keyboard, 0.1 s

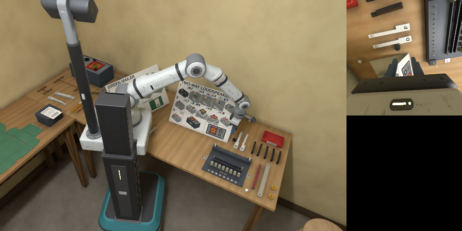R 430 1098 1070, -1 100 0, -56 -1 -83, 38. Base. Camera 2012, 3 68 73, 100 -5 0

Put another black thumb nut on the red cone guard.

> d6 f7 w3 q2
